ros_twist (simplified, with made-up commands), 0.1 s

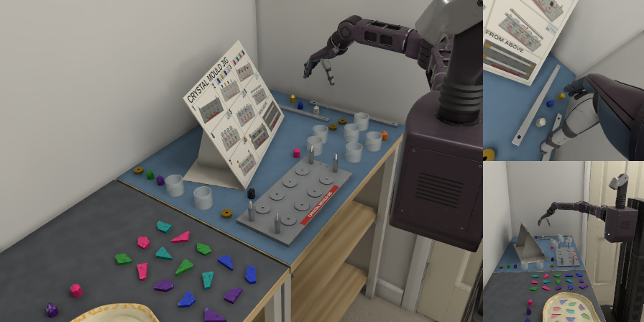R 512 -534 144, -1 0 -100, 98 -19 -1, 81, tips 13 -10 103, 18 89 104, 3 90 105, -11 90 102, -24 88 86. Base. Camera -2 722 759, 46 -69 -57, -85 -52 -6

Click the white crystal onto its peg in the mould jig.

twist: {linear: {x: -0.002, y: -0.003, z: -0.064}, angular: {x: 0.00, y: 0.00, z: 0.00}}
gripper: {position: 0.081}
thumb: {thumb_x: 0.000, thumb_y: 0.000, thumb_z: 0.000}
index: {index_x: 0.000, index_y: 0.000, index_z: 0.000}
middle: {middle_x: 0.000, middle_y: 0.000, middle_z: 0.000}
ring: {ring_x: 0.000, ring_y: 0.000, ring_z: 0.000}
little: {little_x: 0.000, little_y: 0.000, little_z: 0.000}
cmd_vel: {linear: {x: 0.000, y: 0.000}, angular: {z: 0.00}}
